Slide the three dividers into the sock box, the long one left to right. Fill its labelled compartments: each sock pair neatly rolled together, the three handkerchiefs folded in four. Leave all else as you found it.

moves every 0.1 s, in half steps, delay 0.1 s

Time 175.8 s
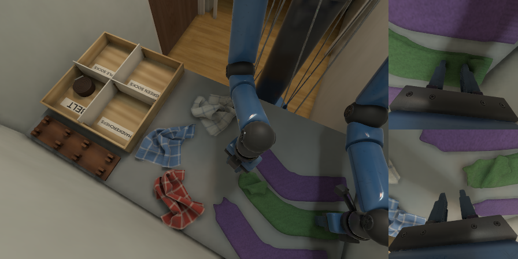C568 R526663286490599492566501425029e534636364 L599677242500600500600500493034e623632317

R541496477501500498511
R547494474
R548494477501500498516
R549494475
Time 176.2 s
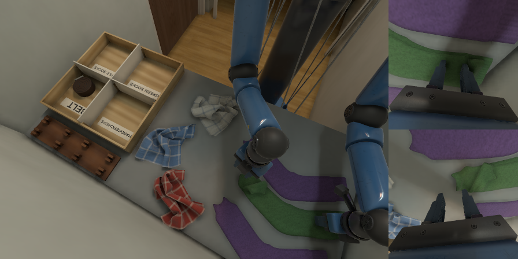C568 R536662281491599492566500425045e537634359 L599677242500600500600500493034e623632317

R549494475499500497505
R546494476
R544494477501500498500
R529496487
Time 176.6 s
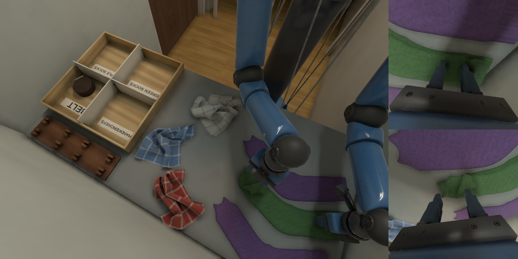C568 R546661275492599493566500425050e540632353 L599677242500600500600500493034e623632317

R509498496
hold
hold
R484516504502500497494
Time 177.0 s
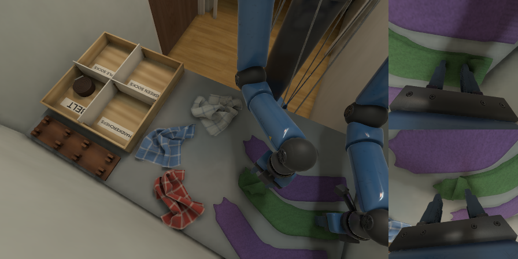C568 R547660275492599493566500425050e541631353 L599677242500600500600500493034e623632317

R468532507506500494488
R463538508507502492500
R468534507505502491485
R478530506507502492500
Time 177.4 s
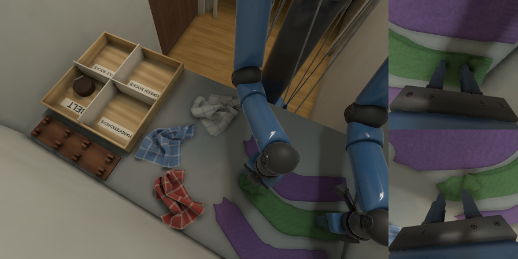C568 R540668277497600497565499424033e537633355 L599677242500600500600500493034e623632317

R488526505506500494500
R495524501502500497500
R499522502
R500518500
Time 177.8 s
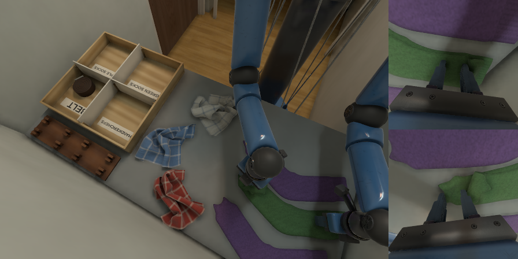C568 R539673277501600500565499424033e536633355 L599677242500600500600500493034e623632317

R500516500
R500514500
R500512500
R500506500
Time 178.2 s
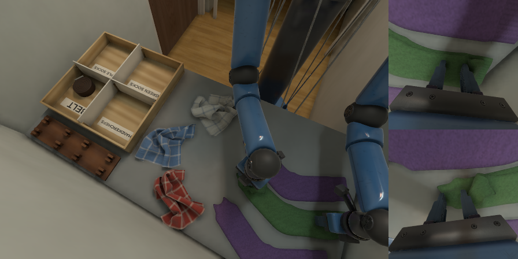C568 R539677277500600499565499424033e536633356 L599677242500600500600500493034e623632317

R500502500
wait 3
R500502500
hold
R500502500
R500504500502500501490
R502504497
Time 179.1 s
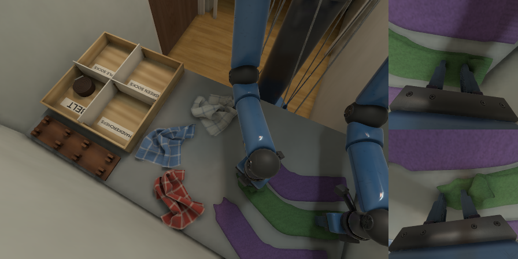C568 R539677277500600500565499424033e536633356 L599677242500600500600500493034e623632317

R506504494500500500490
R507504492
R507504492501500498490
R507504492503500499490
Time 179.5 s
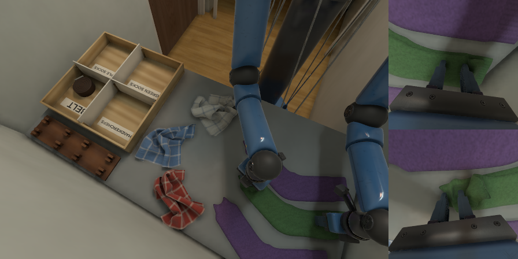C568 R540677276501600499565499424018e536633355 L599677242500600500600500493034e623632317

R507504492502500501491
R506504494500500500493
hold
hold
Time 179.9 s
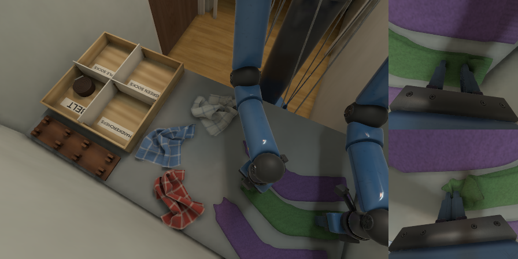C568 R541677275501600499565499424004e536632353 L599677242500600500600500493034e623632317

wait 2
R501494498503500502500
R501484498506500506500
R503480495506500506500
R505480496506500506500
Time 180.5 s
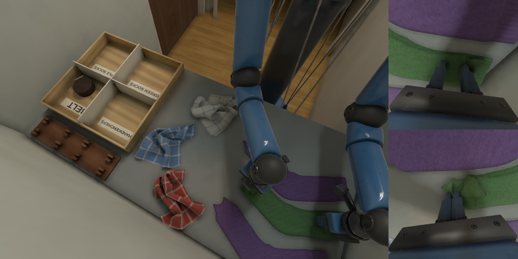C568 R541675274498600502565503424004e537631351 L599677242500600500600500493034e623632317

R507484492508500507500
R509486489509500508500
R510488487511500509500
R512490486511500509500
